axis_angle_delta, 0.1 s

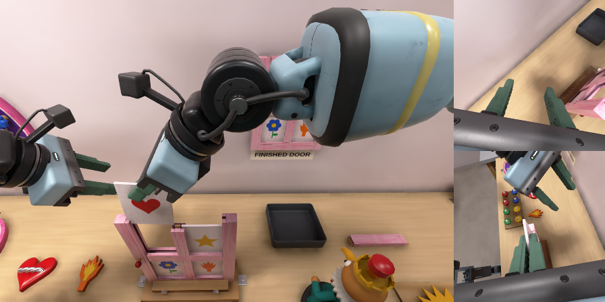R 388 128 1126, 0 68 -74, 100 1 0, 3. L 473 237 1067, 55 -35 -76, -76 -58 -28, 50. Base. Camera 187 -1 1354, 79 -1 -61, -1 -100 0

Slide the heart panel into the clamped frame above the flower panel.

right position: 0.0 -0.3 0.1; rotation: 0.97 0.17 -0.18 2.8; gripper: 0.0
left position: 0.0 0.0 0.0
base: 0.0 0.0 0.0
